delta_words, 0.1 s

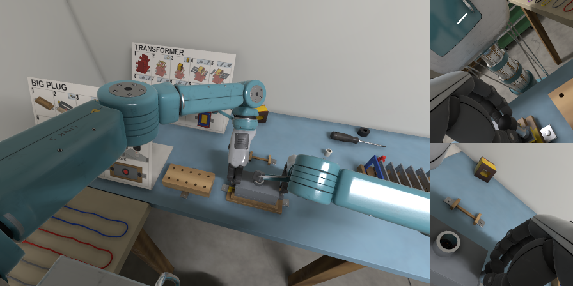R 195 476 276, 0 100 0, 44 0 90, 18, tips 16 29 124, 24 62 125, 6 62 126. L 56 477 314, 0 100 -1, 11 1 99, 17, tips 15 -31 124, 24 -64 125, 7 -63 125. Base. Head 15 48. Camera 577, 0 74 67, 100 0 0

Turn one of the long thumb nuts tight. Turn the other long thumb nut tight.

R near 1 ccw 5 close 1t500499499i501500500m500501500 L right 0 ccw 5 open 1t500501500i500499500m500499500 B500500500
